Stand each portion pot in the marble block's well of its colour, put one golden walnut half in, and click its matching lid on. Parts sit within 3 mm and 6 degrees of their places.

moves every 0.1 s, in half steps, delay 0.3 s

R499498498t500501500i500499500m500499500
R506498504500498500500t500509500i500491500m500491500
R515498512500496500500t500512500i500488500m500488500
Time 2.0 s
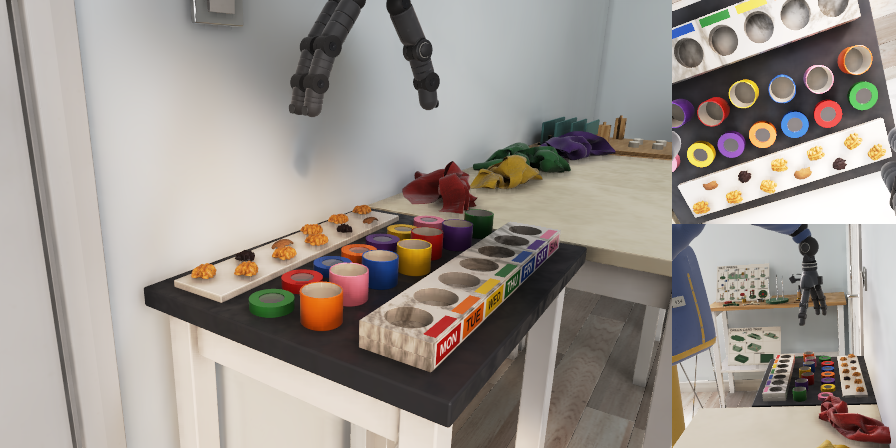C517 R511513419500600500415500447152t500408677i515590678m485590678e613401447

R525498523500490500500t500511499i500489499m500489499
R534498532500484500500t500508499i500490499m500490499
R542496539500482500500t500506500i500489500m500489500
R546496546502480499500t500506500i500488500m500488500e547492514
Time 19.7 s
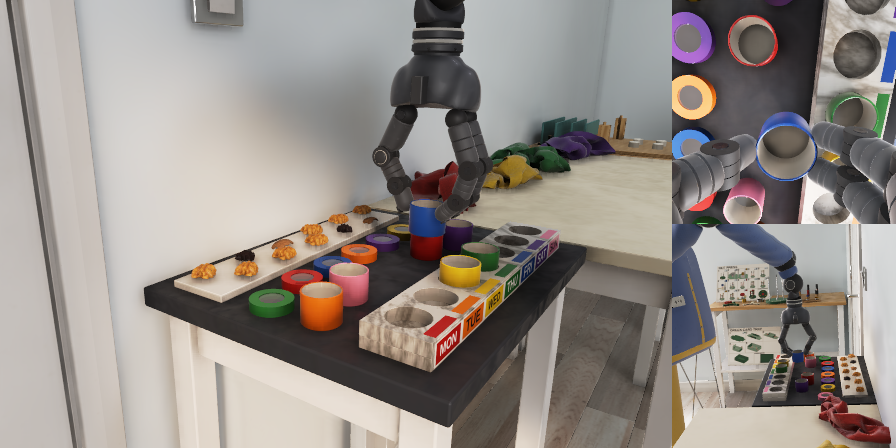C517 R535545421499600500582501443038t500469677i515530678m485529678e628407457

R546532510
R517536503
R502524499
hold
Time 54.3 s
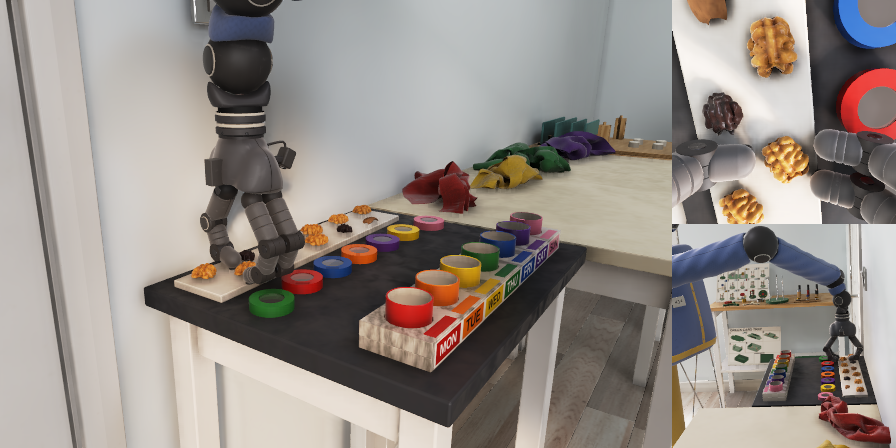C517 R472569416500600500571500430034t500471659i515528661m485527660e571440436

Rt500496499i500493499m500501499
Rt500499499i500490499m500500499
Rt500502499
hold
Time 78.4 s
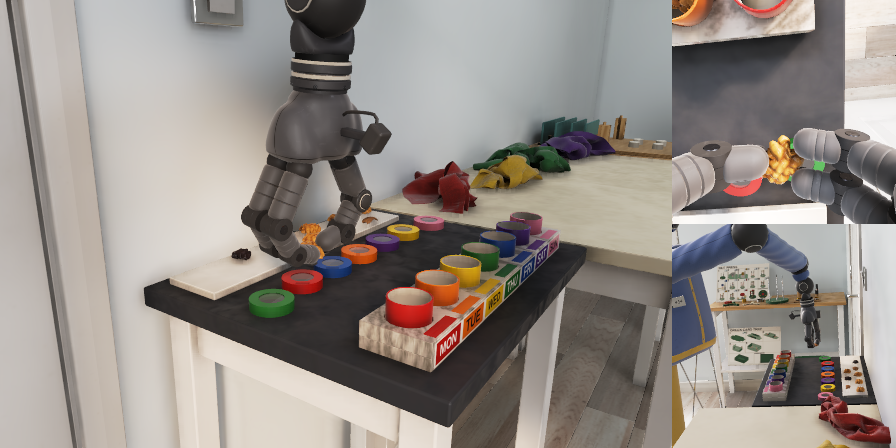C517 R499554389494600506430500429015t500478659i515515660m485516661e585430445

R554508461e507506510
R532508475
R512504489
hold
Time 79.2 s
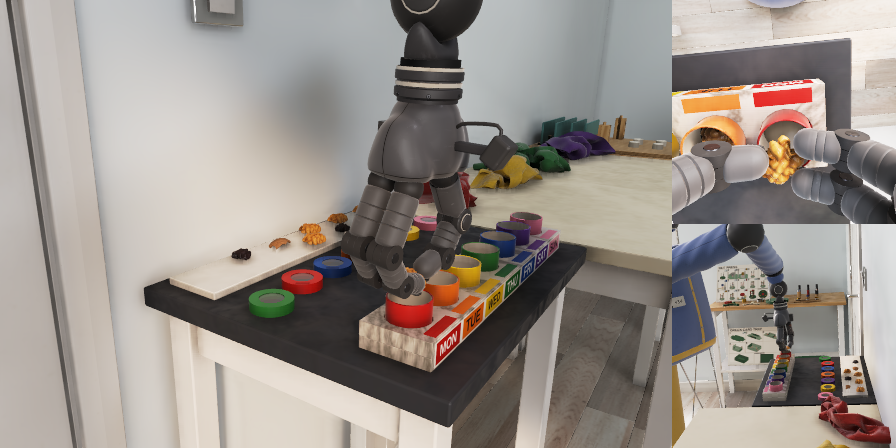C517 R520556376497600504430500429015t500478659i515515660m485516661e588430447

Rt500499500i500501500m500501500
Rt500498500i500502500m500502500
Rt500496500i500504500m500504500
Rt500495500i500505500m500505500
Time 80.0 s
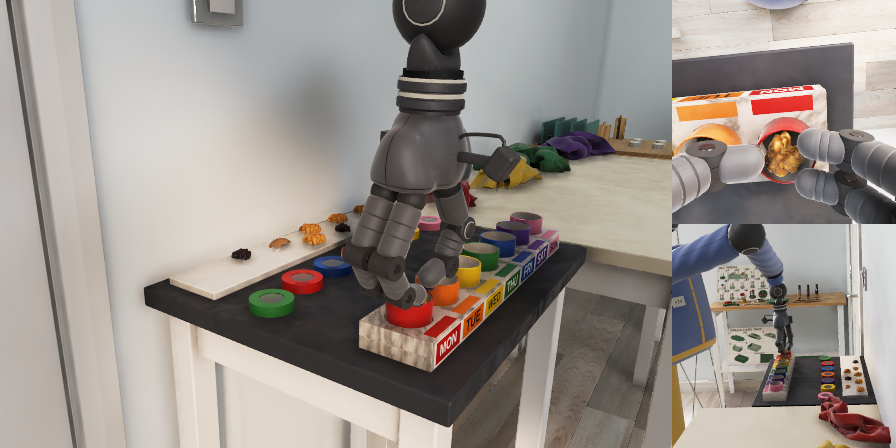C517 R520558375497600503430500429025t500473659i515520660m485521661e587431447

hold
hold
hold
hold
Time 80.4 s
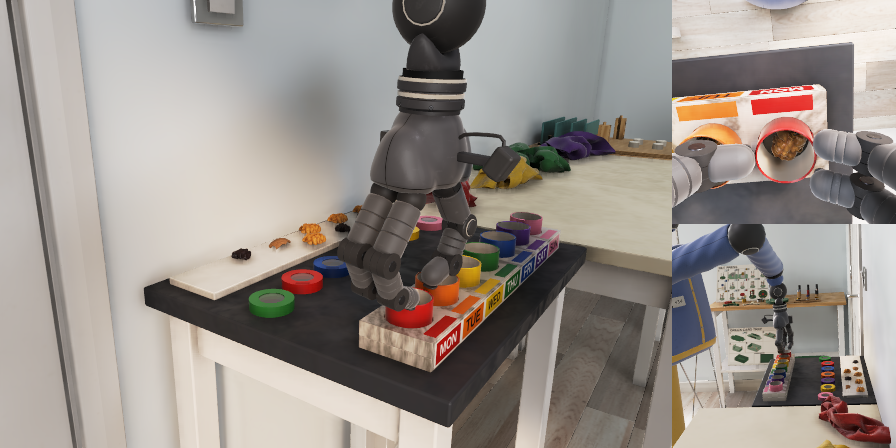C517 R520558375497600503430500429038t500469658i515529660m485530660e587431447

R493488517500498500500t500496500i500504500m500504500
R484480539500494500500
R475486566499490498500
R467496586499488498500i500502500e534500523
R461498596499488498500e531500520
R460496599500488500500e527500518
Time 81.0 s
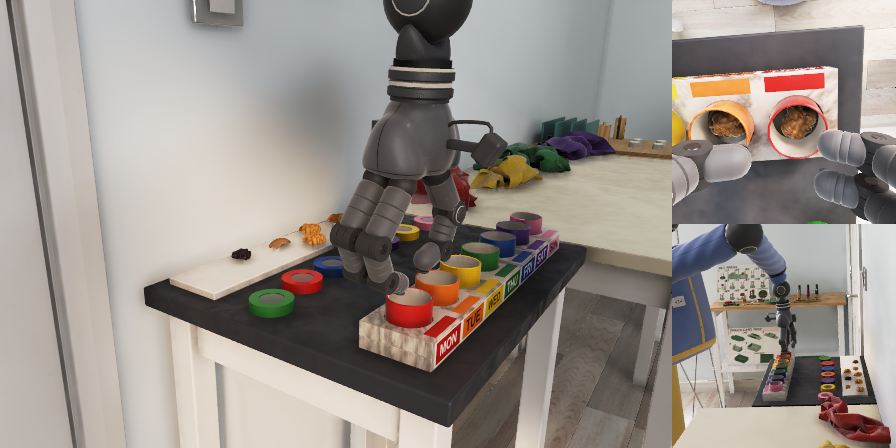C517 R517555384497600503433500426045t500465658i515533660m485533660e591430450

R462498598500488500500e521502514
R462498598500486500500e514504511
R461498600500486500500e508504507
R462498598502488499500e502506504
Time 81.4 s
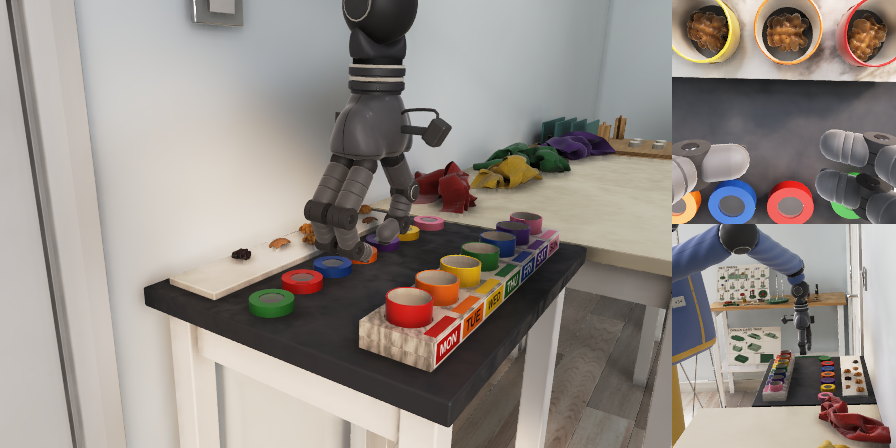C517 R509555406499600501441500420046t500465658i515534660m485534660e597430454

R462498598502488499500e495506498
R461500596502486499500e491506496
R462508593501486502500e484512495
R467522584500488500500
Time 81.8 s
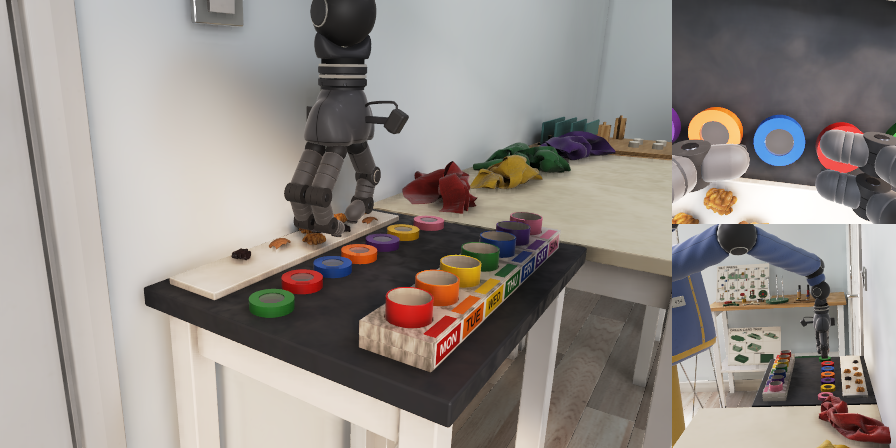C517 R500556429500600500449500414046t500465658i515534660m485534660e598430455

R477532556502492499500
R489536526503494501500
R495522507
R499506498
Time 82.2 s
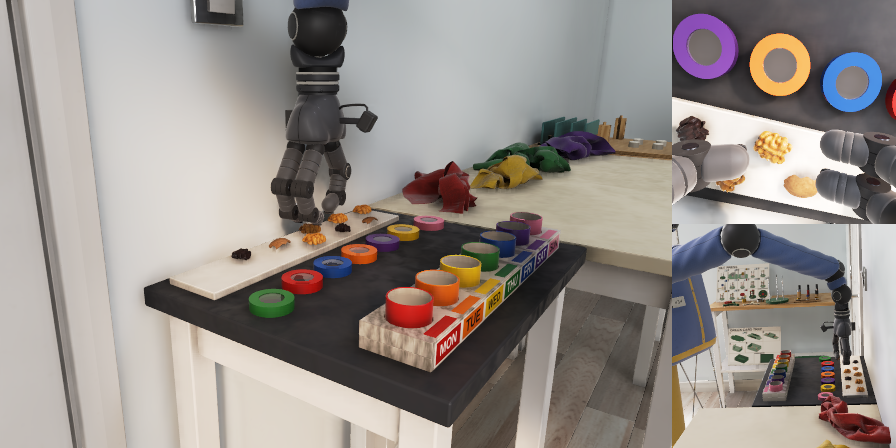C517 R493560447501600499457499410046t500465658i515534660m485534660e594434453

hold
hold
R498508496t500503500i500496500m500496500
R498516496t500504500
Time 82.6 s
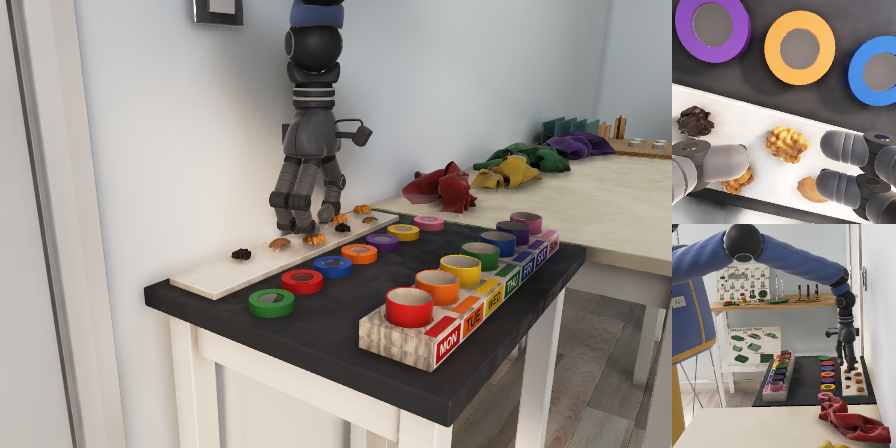C517 R493563448500600500459500409046t500465658i515534660m485534660e594436454

R500520496
R500516496t500503500i500499500
R501512497t500501500
R501508497
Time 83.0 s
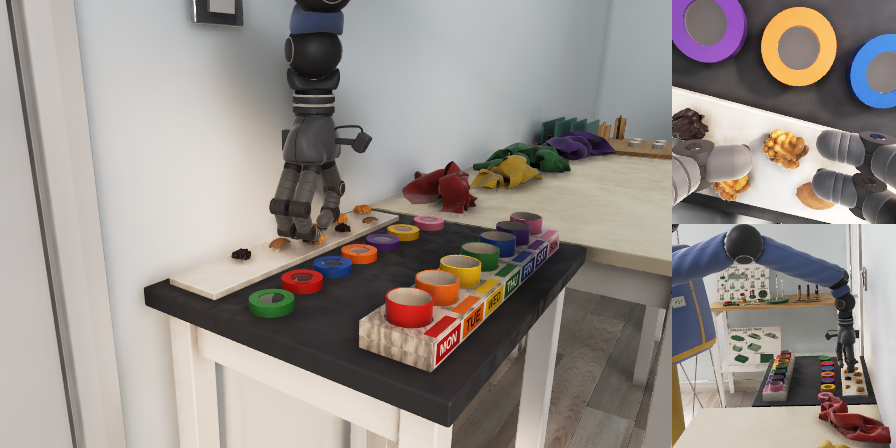C517 R492567448500600500459500409039t500468658i515530660m485530660e593438454

R501504497
hold
Rt500504500i500496500m500496500
Rt500511500i500488500m500488500
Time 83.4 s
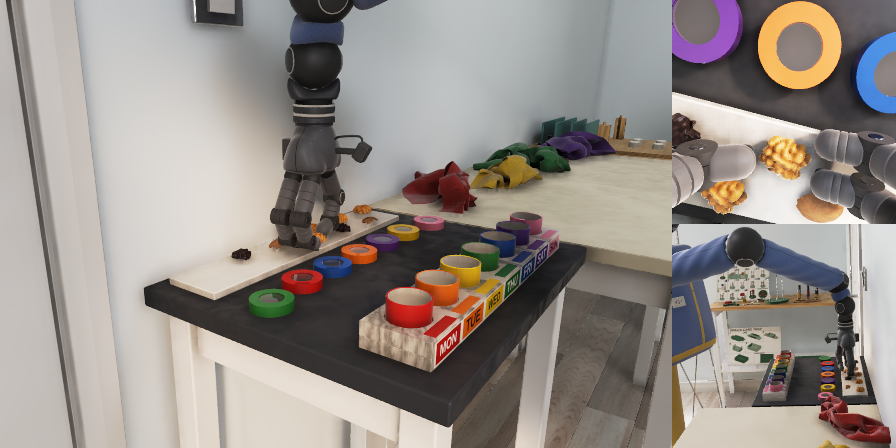C517 R492569448500600500459500409038t500469658i515530660m485530660e593440454

Rt500511500i500488500m500488500
Rt500509500i500488500m500488500
Rt500496499i500501499m500500499
Rt500496499i500502499m500502499
hold
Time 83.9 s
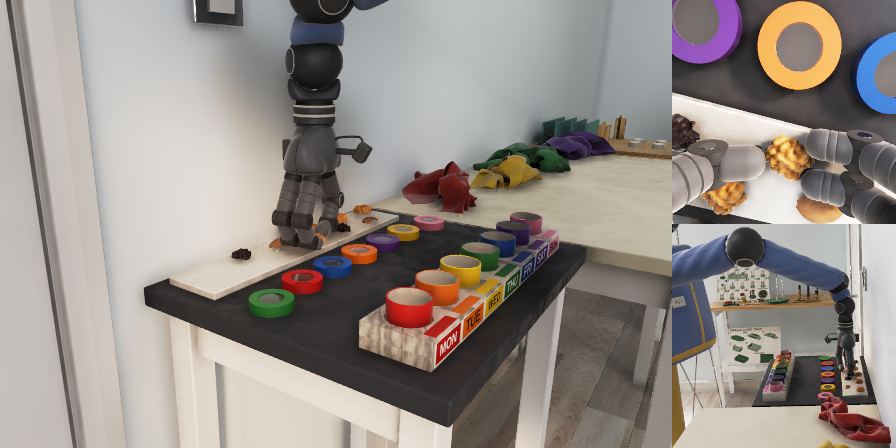C517 R492569448500600500459500409020t500478659i515520660m485521661e593440455

Rt500503499i500496499m500496499
Rt500504499
Rt500504499
hold
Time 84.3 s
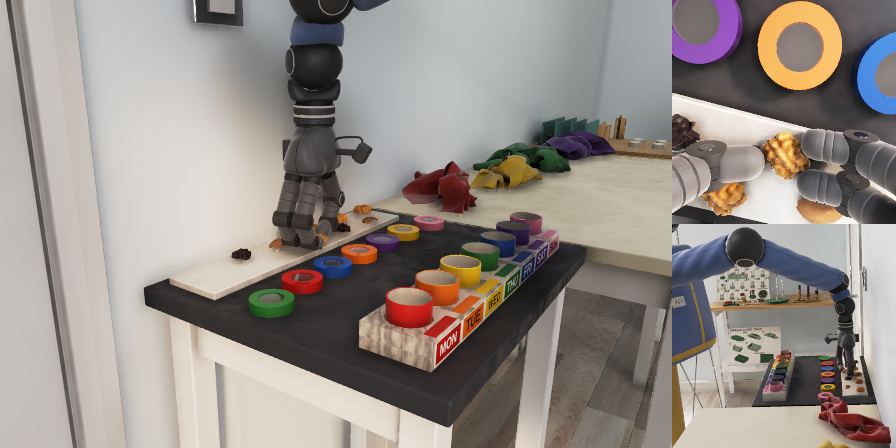C517 R493569448500600500459500409023t500475658i515521660m485521660e593440455

R501494497t500502500i500498500
R504474494
R512450489i500497499e513468498
R536438473i500497499m500499500
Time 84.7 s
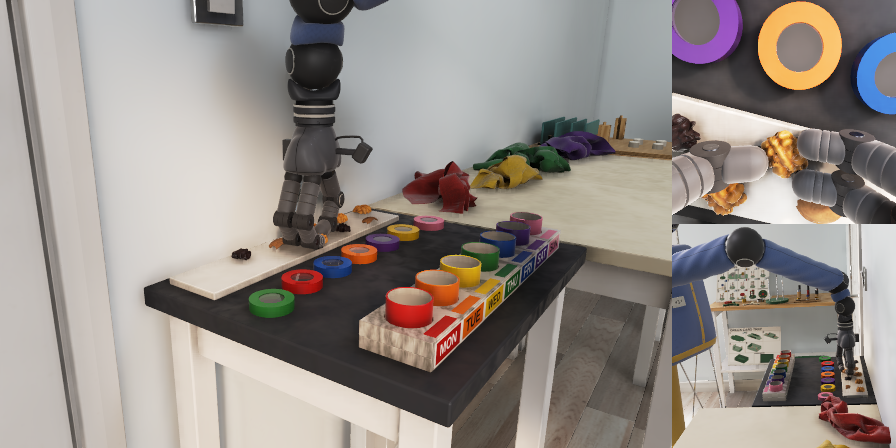C517 R493569448500600500459500409017t500478657i515518659m485517659e593440455

R561440456
R579460448t500502499i500497499m500499500
R587480442t500503499m500499500e558478522
R590492439
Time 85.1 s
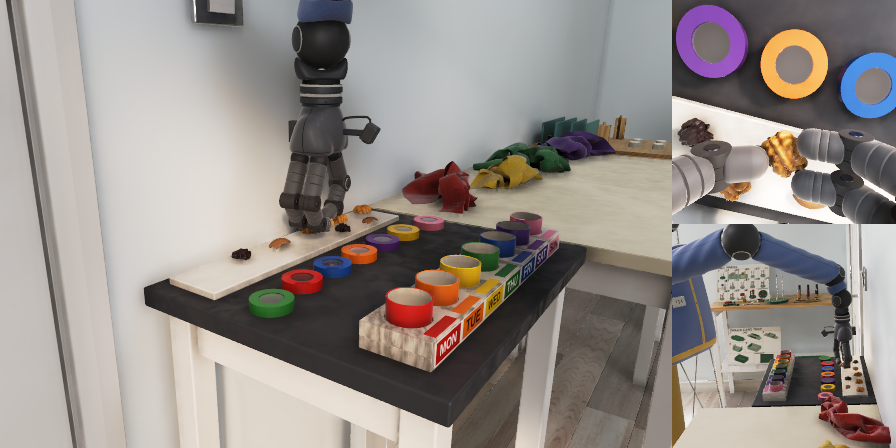C517 R498559444499600500459500409016t500478658i515518660m485516659e601430457

R590496439i500496499m500498500
R590500439e551496521
R592500438t500503499e549494518
R590500439e547498517
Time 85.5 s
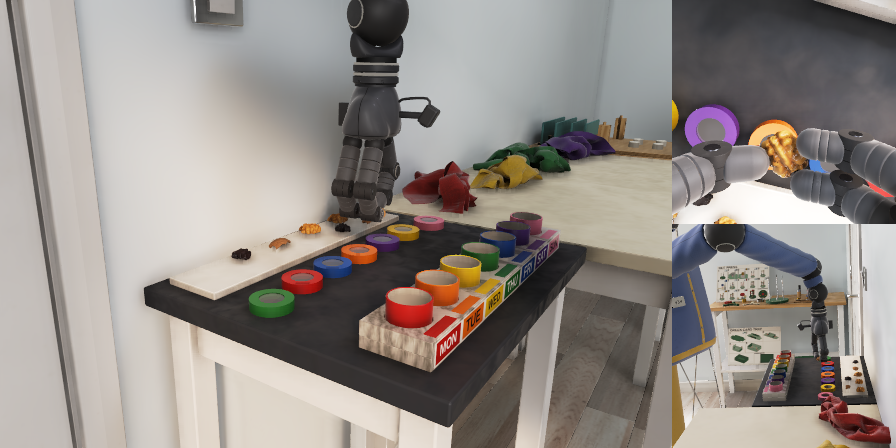C517 R518555432499600501459500409015t500479658i515518660m485516659e615426462

R585500443i500496498e543500514
R565504456
R545508468
R522506482
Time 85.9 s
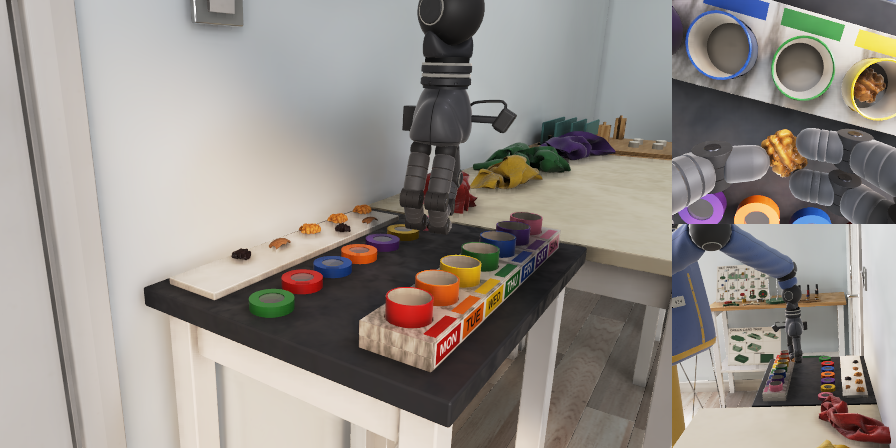C517 R538555419499600501459500409015t500479658i515517660m485515659e626424465

hold
R499498498499500498500
hold
hold
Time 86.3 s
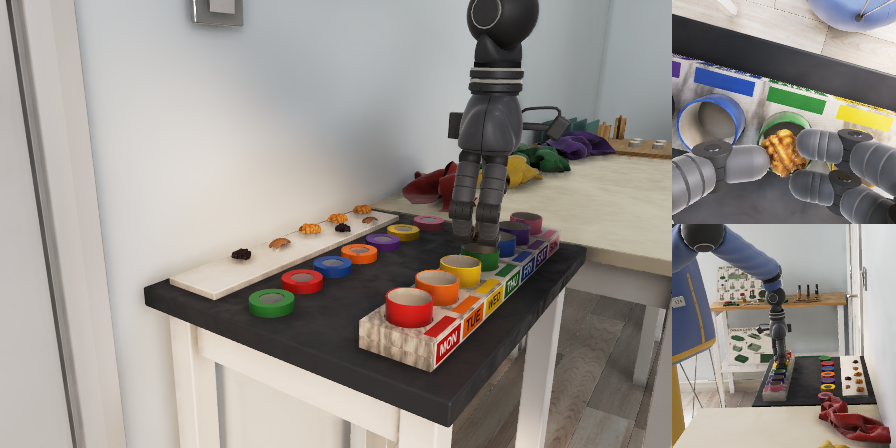C517 R547556413499600500459500409015t500479658i515517660m485515659e628425466

R497504499
R495510503i500497498m500499500
R496508502t500501500i500499500m500499500
Rt500499500i500501500m500501500
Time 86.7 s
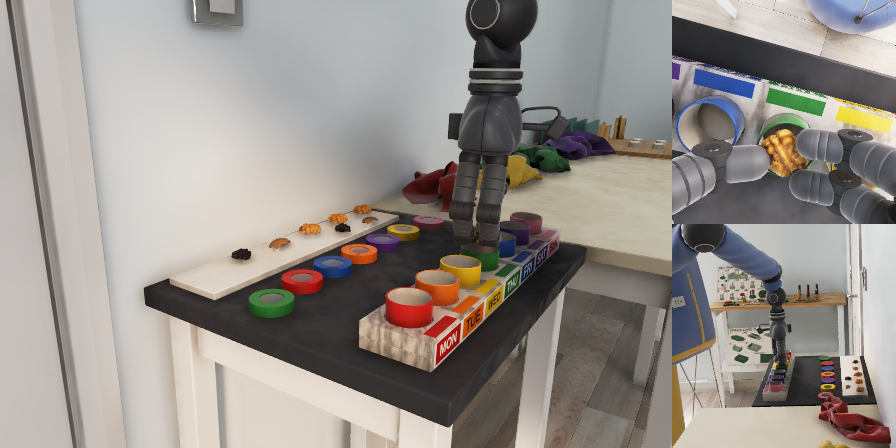C517 R546556413500600500459500409015t500479658i515517660m485515659e628426466

Rt500498500i500502500m500502500
Rt500496500i500504500m500504500
Rt500495500i500505500m500505500
Rt500491501i500510500m500512501
